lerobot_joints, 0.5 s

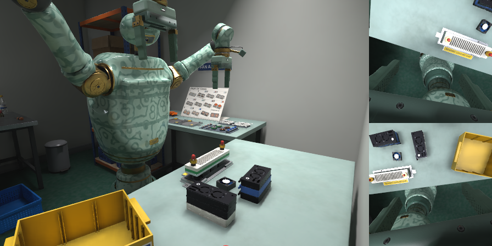R joints 164 44 -125 102 -88 116 -173, 423 -252 1228, 7 0 -100, -1 -100 0, 110. L joints 144 42 -110 114 158 -106 100, 405 176 1133, 0 0 -100, 0 -100 0, 110. Torso joints 288. Base. Camera 798 -691 1179, -55 81 -22, 83 56 -1
{"right_j1.pos": 164.4, "right_j2.pos": 44.1, "right_j3.pos": -125.2, "right_j4.pos": 101.7, "right_j5.pos": -87.7, "right_j6.pos": 116.4, "right_j7.pos": -172.5, "right_grip.pos": 100, "left_j1.pos": 143.9, "left_j2.pos": 42.0, "left_j3.pos": -109.9, "left_j4.pos": 114.3, "left_j5.pos": 157.6, "left_j6.pos": -106.4, "left_j7.pos": 99.7, "left_grip.pos": 100, "t1.pos": 287.9, "forward.pos": 0.0, "left.pos": 0.0, "turn_left.pos": 0.0}

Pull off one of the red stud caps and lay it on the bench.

{"right_j1.pos": 164.4, "right_j2.pos": 44.0, "right_j3.pos": -125.2, "right_j4.pos": 101.7, "right_j5.pos": -87.7, "right_j6.pos": 116.4, "right_j7.pos": -172.5, "right_grip.pos": 100, "left_j1.pos": 143.9, "left_j2.pos": 42.0, "left_j3.pos": -109.9, "left_j4.pos": 114.3, "left_j5.pos": 157.6, "left_j6.pos": -106.4, "left_j7.pos": 99.7, "left_grip.pos": 100, "t1.pos": 288.0, "forward.pos": 49.2, "left.pos": -29.4, "turn_left.pos": 2.0}
